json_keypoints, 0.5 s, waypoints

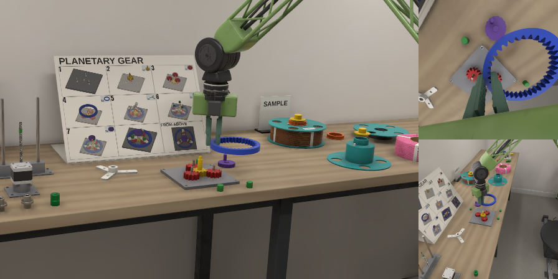R 905 26 72, 0 0 -100, -84 -54 1, 13. Base. Camera -38 1381 521, 56 -79 -25, -81 -59 6
{"arm": {"points": [905.9, 26.7, 192.5, 919.1, 35.2, 72.4, 891.7, 17.5, 72.6]}, "base": [0.0, 0.0, 0.000]}

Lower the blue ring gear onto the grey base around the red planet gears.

{"arm": {"points": [950.4, 108.1, 181.5, 958.5, 113.5, 61.4, 941.8, 102.6, 61.5]}}
